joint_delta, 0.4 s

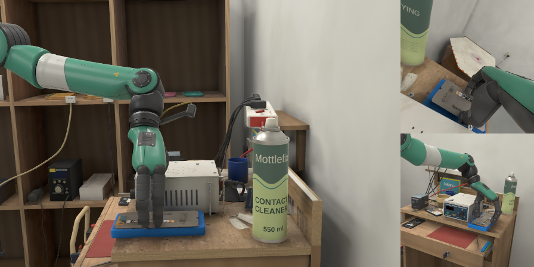R joints -28 43 38 -36 -73 83, 767 243 41, -2 1 -100, 69 -72 -2, 54, tips 22 20 153, 30 93 154, 6 97 155. Camera 1382 -284 340, -67 72 -18, 74 68 -2

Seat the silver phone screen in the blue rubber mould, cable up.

R499495512499496497485t500510499i500493499m500495499
